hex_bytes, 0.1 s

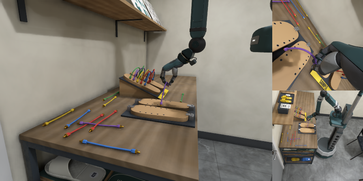R 176 173 859, 1 98 22, -95 -6 29, 4, tips 16 39 123, 23 57 125, 6 59 125. Base. Camera 307, 0 25 97, 100 -1 0

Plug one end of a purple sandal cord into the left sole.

8ED88E79B8448477B1FFF8018037F3800800800800800800800800800
